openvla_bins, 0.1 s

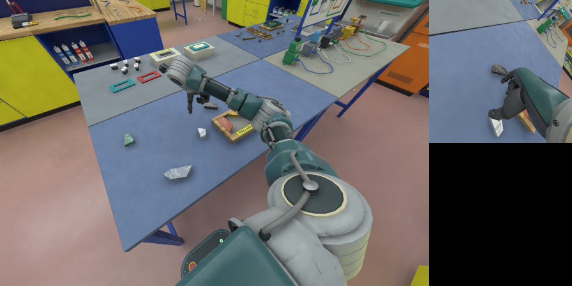R -82 -170 676, -10 64 76, 54 -61 59, 50, tips 15 2 125, 15 92 126, 6 43 74, -10 40 66, -21 39 60. Base. Camera 544, 0 -59 -81

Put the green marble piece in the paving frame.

110 125 128 129 125 116 133 128 128 128 128 128 128 128 128 128 128 128 128 128 128 128 128 128 128
